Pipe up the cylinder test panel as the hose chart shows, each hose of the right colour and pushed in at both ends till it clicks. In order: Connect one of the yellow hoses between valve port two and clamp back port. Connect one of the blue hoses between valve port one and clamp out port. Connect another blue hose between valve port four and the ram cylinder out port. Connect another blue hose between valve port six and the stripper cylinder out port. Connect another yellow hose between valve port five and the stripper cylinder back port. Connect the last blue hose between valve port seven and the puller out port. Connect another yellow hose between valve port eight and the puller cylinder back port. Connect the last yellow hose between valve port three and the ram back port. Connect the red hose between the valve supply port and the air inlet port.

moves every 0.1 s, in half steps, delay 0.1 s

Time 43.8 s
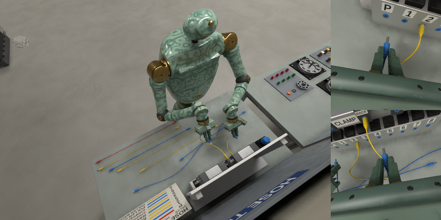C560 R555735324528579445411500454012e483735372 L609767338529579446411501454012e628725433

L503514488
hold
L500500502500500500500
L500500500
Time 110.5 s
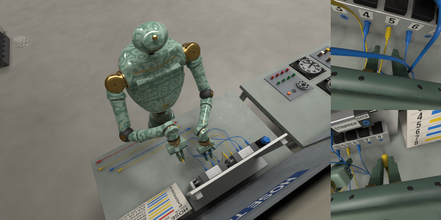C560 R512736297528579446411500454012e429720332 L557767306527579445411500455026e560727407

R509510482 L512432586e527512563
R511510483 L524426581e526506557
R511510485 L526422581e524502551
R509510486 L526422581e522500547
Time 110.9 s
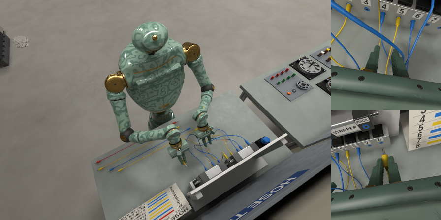C560 R514739293528579446411500454012e431719331 L557753325527578444411499455026e565730421

R509510484 L527422579e520498541
R509510484 L527422579e518496537
R509508486 L525428575
R506504492 L516454547
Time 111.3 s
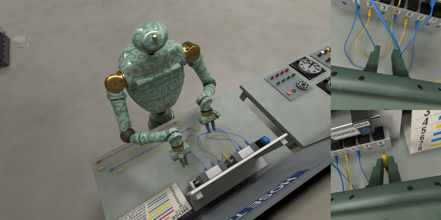C560 R517741289528579446411500454012e432718330 L563736342527578444411499455026e570730431

L507484518
L502498502
hold
hold
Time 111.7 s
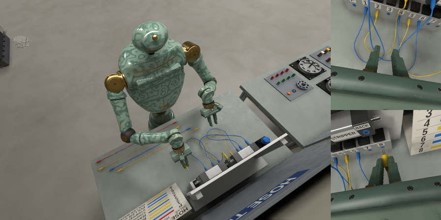C560 R517742288528579446411500454012e433717330 L565731348528579445411500455026e571730434

hold
hold
hold
hold
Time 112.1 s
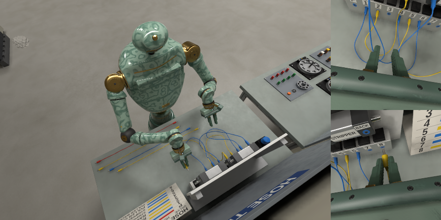C560 R517742288528579446411500454012e433717330 L565731348528579445411500455026e571730433

hold
hold
hold
hold
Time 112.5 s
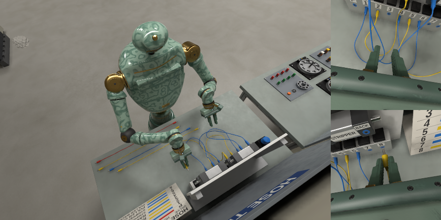C560 R517742288528579446411500454012e433717330 L565731348528579445411500455026e571730433

hold
R504500498
R524502493
R547506486
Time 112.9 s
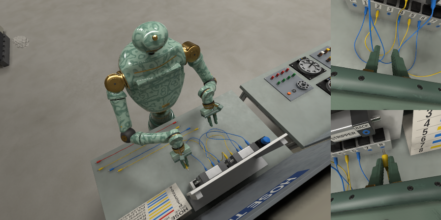C560 R518742288528579446411500454012e433717330 L565731348528579445411500455026e571730433

R555508482
R549506478500502500500
R533502477
R519498477
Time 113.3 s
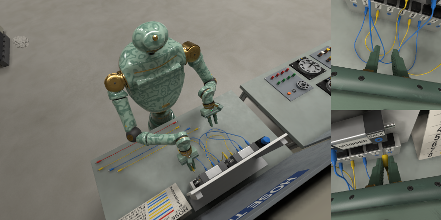C560 R528744284528579446411500454012e443714329 L565731348528579445411500455026e571730433

R511498479
R507498482
R509498482
R509498478e510482490
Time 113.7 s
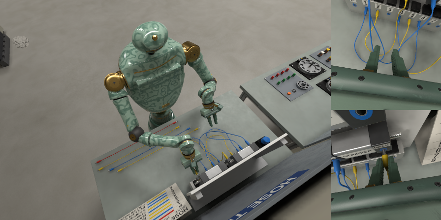C560 R531744280528579446411500454012e447711329 L565730348528579445411500455026e571730433

R511498476
R511498474
R511500474
hold
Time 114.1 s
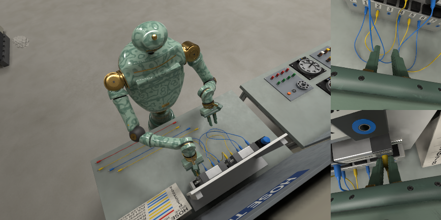C560 R533744278527580447411500454012e449708327 L564730349528579445411500455026e571730433

R503500486
R502500494
R500500494
hold
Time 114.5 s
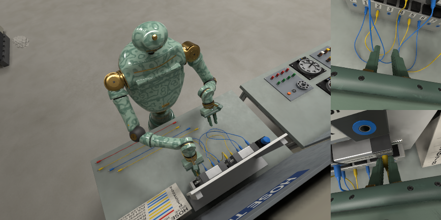C560 R533744278527580447411500454012e449709327 L565730348528579445411500455026e571730433

hold
R502498494
R500500498500500500500
hold
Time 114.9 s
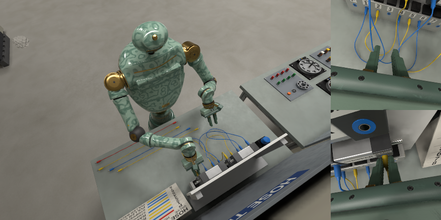C560 R533744278527580446411500454012e448709327 L565730348528579445411500455026e571730433

hold
hold
R500500500500500500500
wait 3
R500500500500500500514
hold
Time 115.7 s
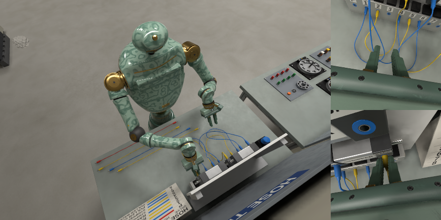C560 R533744278527580447411500454012e448709327 L565731348528579445411500455026e571730433

hold
hold
hold
R485492523498500498500 L498506500500494500500
R462482558496500498500 L494516498500484500500
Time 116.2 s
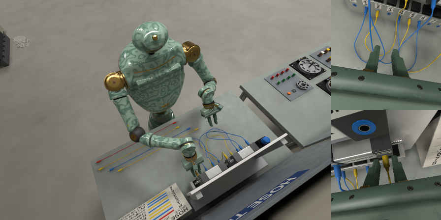C560 R533744278527580447411500454026e448709328 L565731348528579445411500455026e571730433

R435486563498506500500 L490522496500478500500
R408498542500518500500 L490524496500478500500
R393510517500524500500e427536517 L492526494500478500500
R388516501500526502500e423528515 L492526494500478500500
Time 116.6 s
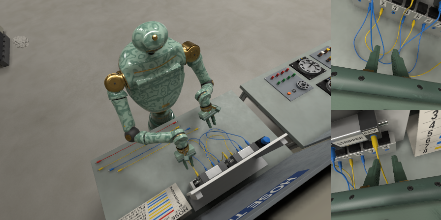C560 R520741288525579444409500459026e437717331 L563735347535579449418500443026e565733431

R386518495500528502500e423524517 L490524496500478498500
R384518495500528502500e423520519 L490524496500478498500
R384518495500528502500 L490524496500478500500
R384518493500528500500 L490526496500478500500
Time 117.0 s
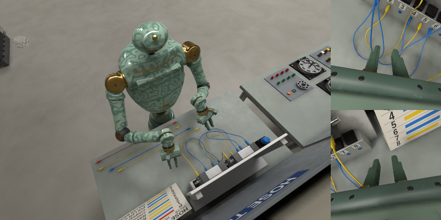C560 R496745288514579440403500477026e420723334 L562741346543579456428500430026e558735429

R384518493500528500500 L492526496500478500500
R384516495500528502500e421498523 L492524496500478500500
R384516495500528502500e421492523 L490524496500478500500
R384518495500528502500e421486525 L490524496500478500500
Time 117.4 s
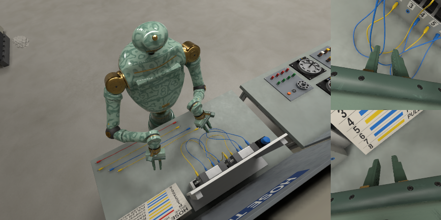C560 R472749286502579439400500497026e403724340 L560746345549579464441500420026e551737426

R384518497500528500500e421482525 L490524496498478500500
R386516497500528500500e423476525 L490526498498478500500
R414512498500520502500 L492520498500484500500
R460506498500510502500 L496508500500492498500
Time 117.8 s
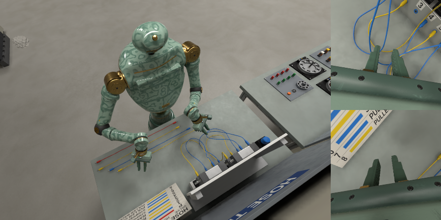C560 R447752285490579439401501517026e386720345 L558752344555579472455499411026e544739424

hold
L502500500500500500500
R502498502 L502498500
B498498500
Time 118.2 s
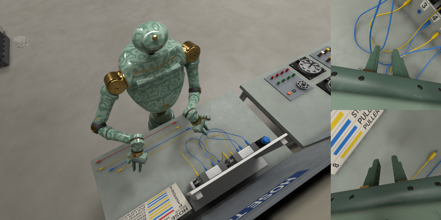C560 R442753285487579440402500521026e383719346 L557753344556578474458500409026e543739423

B494494500
B488489500
B482484500
B476479500
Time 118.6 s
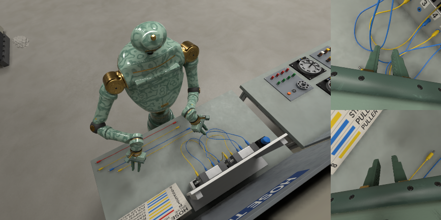C560 R439753286486579440402499521026e380719347 L555753345556579474458500409026e540739424

L496498502 B472475500
B470472500
B468471500
B468471500
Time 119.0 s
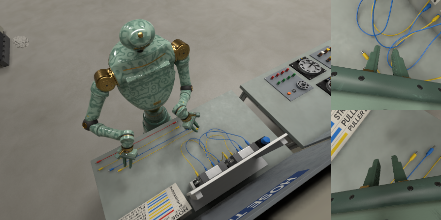C560 R425753291487579440402500521026e366719353 L540753351556579474458500409026e525739430

B470473500
B472475499
B476479499
B482483500
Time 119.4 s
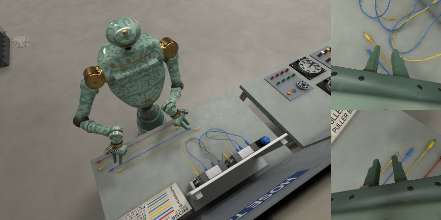C560 R408753298487579440402500521026e349719359 L523753357556578474458500409026e509739436

B488489500
B494494500
hold
hold
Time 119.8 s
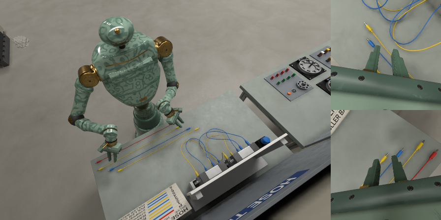C560 R401753300487579440402500521026e342719361 L516753360556578474458500409026e502739438

hold
hold
R488520497500516500500 L510520508500484500500
R476544491500530500500 L523544515500470500500
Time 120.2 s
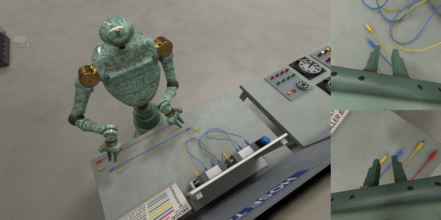C560 R401753300487579440402500521026e342719361 L516753359556578474458500409026e502739438

R471554487500536500500 L527554517500464500500
R470552489498538500500 L527550517500462500500
R470550491498538500500 L525552519500462500500e488500493
R472548491500536500500 L521548519500466500500
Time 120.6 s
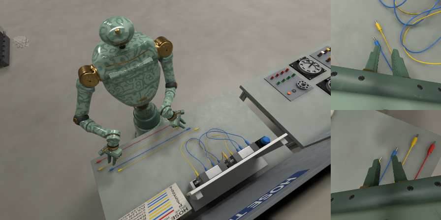C560 R395764298472579445411500545026e348724364 L522763363561579489482500402026e498739438

R484530495500522500500 L515530511500478500500
hold
hold
hold
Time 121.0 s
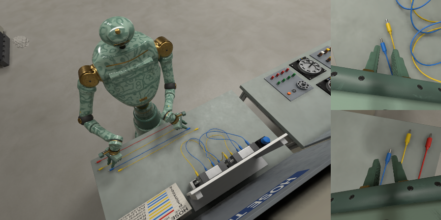C560 R392770297463579450419500559026e352727365 L525770365562579499499500400026e497739437

hold
hold
L500498502
hold
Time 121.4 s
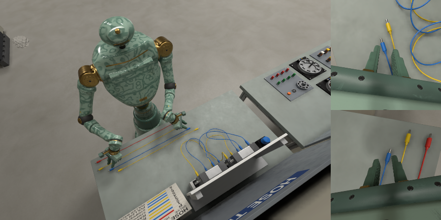C560 R392770297463579450419500559026e352727365 L524770365562579499498500400026e497739437

hold
hold
R496514494500514498500 L504514500500488500500
R494528490500528498500e536510492 L510528500500476500500
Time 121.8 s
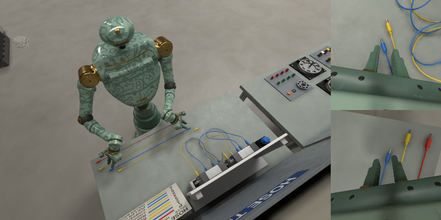C560 R391770297463579451420500560026e352727365 L525770365562579499499500400026e497739437

R493534488500534500500 L512536499500472500500
R493534488500532500500 L512536499500472500500
R494532492500532500500 L510534502500474500500
R494532494500530500500 L510532502500478500500
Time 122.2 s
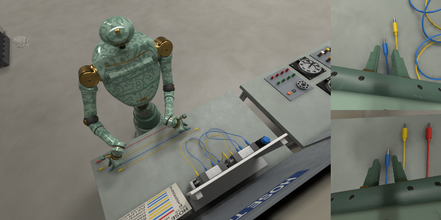C560 R390778294453579461436500577026e361729364 L527778365560579513520500402026e494738432

R494534492498520500500 L510532504500486500500
R494534494 L510530502498494500500
R496520498 L506518502
R498506500500500500500
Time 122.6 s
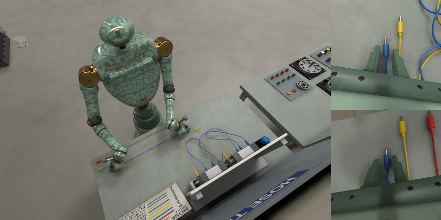C560 R389785293448579467446500584026e367730362 L529784365559578518529500404026e494736428

hold
hold
R500498502500500500474 L500500502500500500474
hold
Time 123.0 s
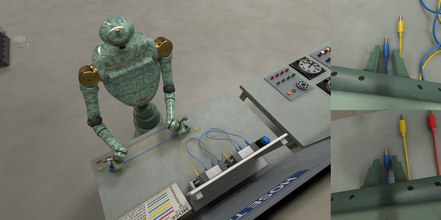C560 R389785293448579467446500584026e367730362 L529785365559579517528500404026e494736428

hold
R500500500
hold
L500498500
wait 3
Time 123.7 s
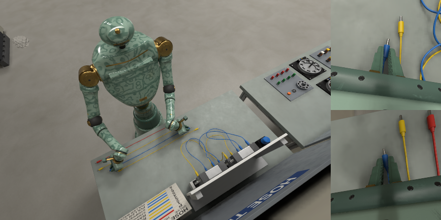C560 R389785293448579467446500584012e367730362 L529785366559579517528500404012e494736428

R502454502e494500500 L500458500e496500500
R508414504500498500500e494502506 L498420500500502500500e486502499
R522412509500488500500 L496416498500510500500e486502503
R541436514500476502500 L494434496502520498500
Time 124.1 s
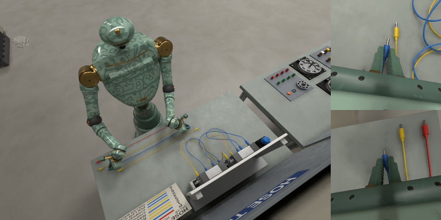C560 R390774293449579466445500583012e366730363 L529774365559579516527499404012e493737429

R557452518500468502500 L492448492502528498500
R565460521500464500500 L490454490502534500500
R567462523500464500500e504502502 L488456491500536500500
R567462525500464500500e506500498 L488456491500534500500
